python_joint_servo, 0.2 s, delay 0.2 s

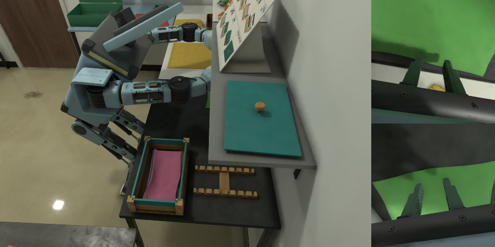R joints 121 -8 -89 39 88 -89 -46, 635 28 39, -1 0 -100, -100 -4 1, 36. L joints 119 33 -86 73 -94 91 -49, 630 240 39, 0 0 -100, -100 -3 0, 36. Torso joints 311. Base. Camera 568 -1046 910, -12 71 -70, 99 14 -3
right.servo_j([2.111, -0.138, -1.549, 0.681, 1.533, -1.559, -0.796])
right.gripper.move(0.036)
left.servo_j([2.080, 0.583, -1.502, 1.268, -1.636, 1.584, -0.854])
left.gripper.move(0.036)
torso.move(0.311)
base.move(0.000, 0.000, 0.000)

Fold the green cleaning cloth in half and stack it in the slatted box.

right.servo_j([2.082, -0.127, -1.557, 0.693, 1.512, -1.535, -0.766])
left.servo_j([2.053, 0.570, -1.513, 1.242, -1.659, 1.551, -0.886])
